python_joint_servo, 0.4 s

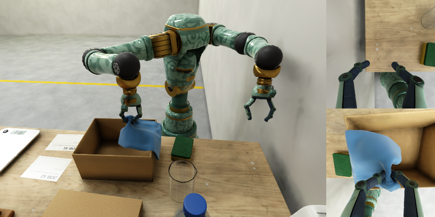R joints 108 99 -93 105 -92 99 -43, 279 -452 152, 5 -4 -100, -66 -75 0, 0, tips 0 4 93, 0 15 95. L joints 96 -15 -82 38 -96 75 -85, 506 -159 159, 24 -27 -93, -75 -66 0, 35, tips 0 23 96, 0 -23 96. Torso joints 396. Camera 681 -649 490, -66 51 -55, 62 78 -2
right.servo_j([1.891, 1.735, -1.619, 1.836, -1.610, 1.723, -0.750])
right.gripper.move(0.000)
right.move_thumb(0.000, 0.004, 0.093)
right.move_index(0.000, 0.015, 0.095)
left.servo_j([1.683, -0.258, -1.436, 0.667, -1.668, 1.311, -1.489])
left.gripper.move(0.035)
left.move_thumb(0.000, 0.023, 0.096)
left.move_index(0.000, -0.023, 0.096)
torso.move(0.396)

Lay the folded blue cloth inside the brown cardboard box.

right.servo_j([1.910, 1.803, -1.809, 1.761, -1.672, 1.549, -0.880])
right.move_thumb(0.000, 0.030, 0.063)
right.move_index(0.000, -0.026, 0.053)
